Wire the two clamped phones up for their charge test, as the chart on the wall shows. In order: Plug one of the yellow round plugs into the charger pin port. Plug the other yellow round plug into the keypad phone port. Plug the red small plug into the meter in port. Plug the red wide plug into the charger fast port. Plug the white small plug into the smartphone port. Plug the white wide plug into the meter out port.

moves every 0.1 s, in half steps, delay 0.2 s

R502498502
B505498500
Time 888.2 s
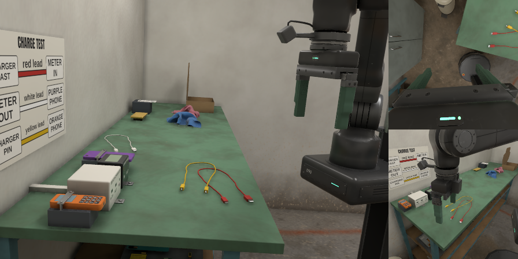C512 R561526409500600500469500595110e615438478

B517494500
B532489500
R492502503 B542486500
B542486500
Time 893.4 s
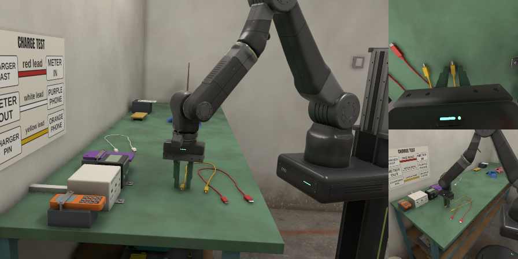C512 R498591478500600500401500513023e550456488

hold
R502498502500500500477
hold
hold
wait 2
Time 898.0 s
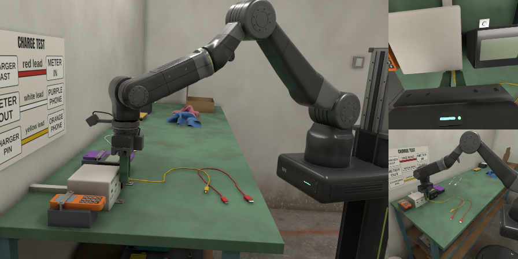C512 R460582461500600500502500600010e536474482

R506498503500500498513
hold
hold
hold
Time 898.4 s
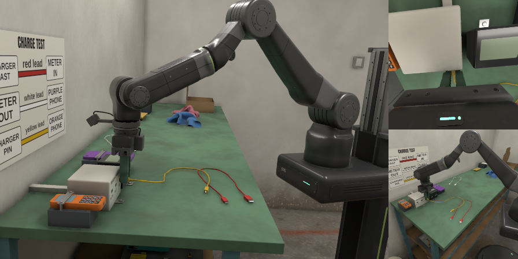C512 R460582461500600500502500600010e536473482

hold
hold
R500500500
hold
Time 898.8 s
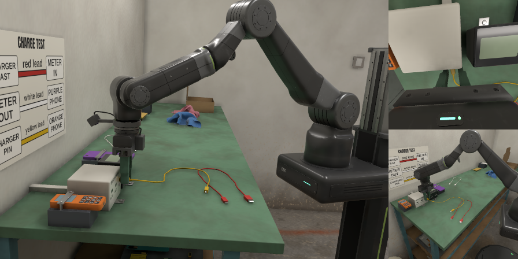C512 R461581462500600500502500600023e537473482

hold
hold
R502474500
R508452503500496502500
R531446509500476502500
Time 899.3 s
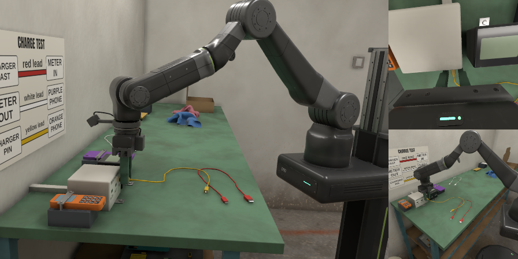C512 R461582461501600500502500600023e536474482

R559458513500456500500
R575474517500442500500
R581490519500436500500
R585496520500434500500
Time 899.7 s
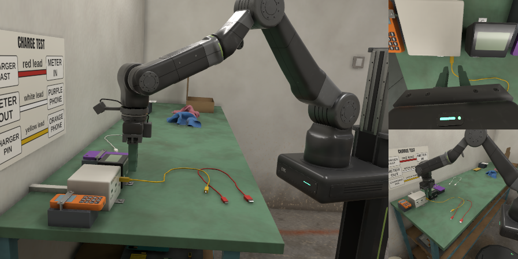C512 R467572463500600500486500599023e543464484

R585496520500432498500
R585496520502432498500
R585498520502434500500
R585498520500434500500
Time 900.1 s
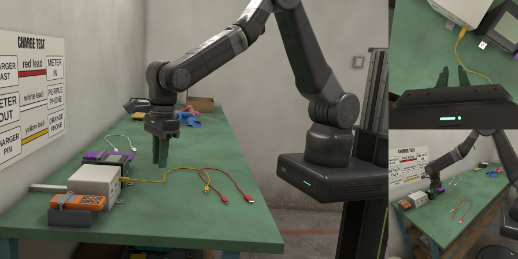C512 R484571467500600499441500581023e553453487

R583496519500434500500
R577496519500440500500
R567498516500448500500
R551498511500460498500
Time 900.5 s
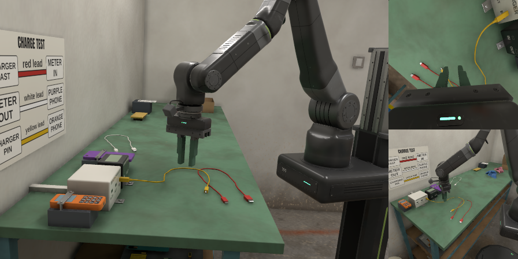C512 R502571471500600500410500543023e564445490

R534498507500474498500
R518498506500486500500
hold
hold
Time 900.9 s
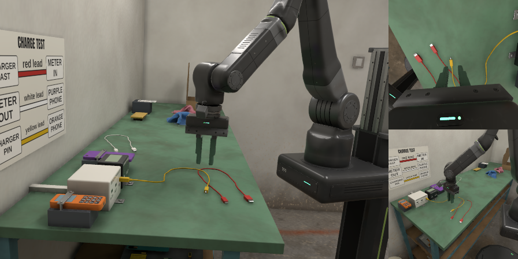C512 R513570473500600500401500514023e570441492

hold
R504520504500502500500
R505542508
R507560513500504500500
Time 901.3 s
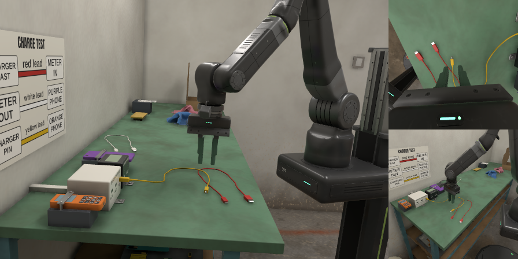C512 R513570473500600500401500512023e570441492

R507568513500504500500
R507564511
R505554508500502500500
R504536504
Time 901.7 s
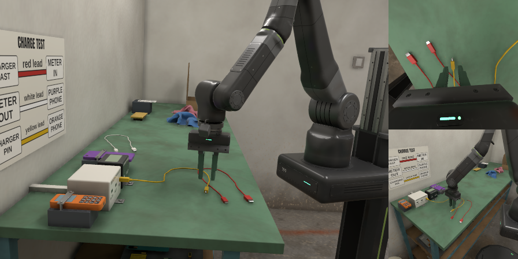C512 R514584475500600500401500514023e564446488

R502522502
R502510502
hold
hold
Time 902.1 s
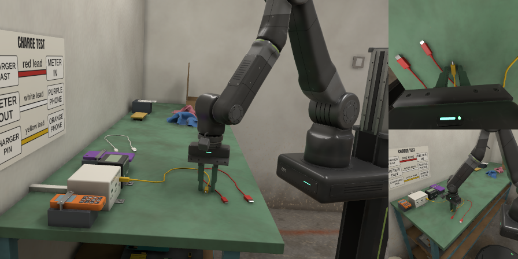C512 R515591476500600500401500515023e558451485

R500498500500500500477
hold
hold
hold
hold
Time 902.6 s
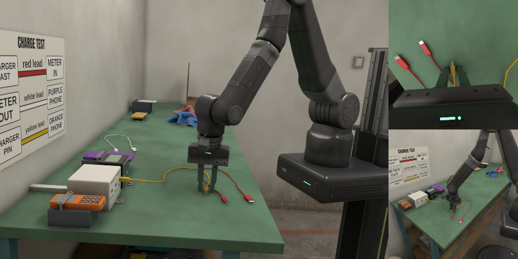C512 R515591476500600500401500515023e558451485

hold
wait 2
R502474500500510500500
R498448496500522500500
R482432476500540500500
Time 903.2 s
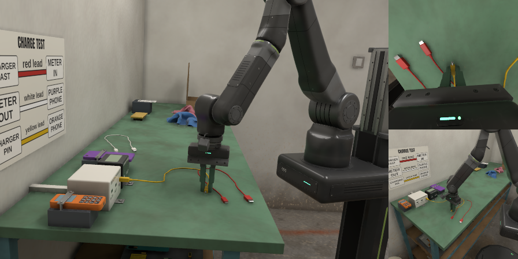C512 R515591476500600500401500515010e558451485

R464438451500556500500
R444462425500566500500
R432484408500570500500
R425498399500570500500
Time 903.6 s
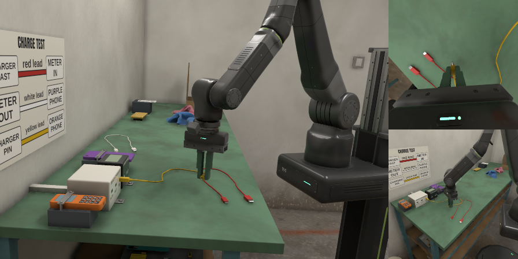C512 R511579471500600500409500541010e564446487

R425500397498570500500
R425500399498570502500
R425498399498572502500
R425498399500572502500
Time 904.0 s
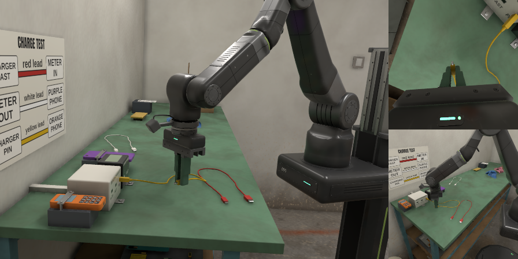C512 R493578447501600500447500585010e555459474

R426500405500566500500
R426512431498548500500
R427522461498528502500
R439520487498514502500
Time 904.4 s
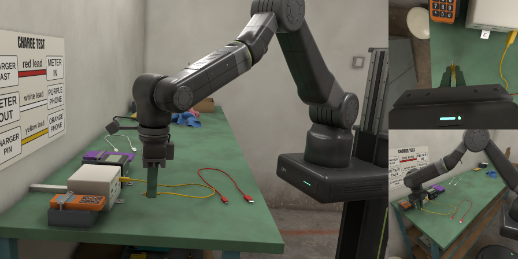C512 R479578428501600501489499599010e549472466

R454510498
R476502504
hold
R500498502
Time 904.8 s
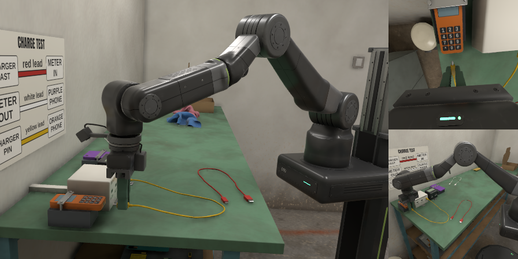C512 R465582423501600500502500600010e540486462

hold
hold
hold
hold
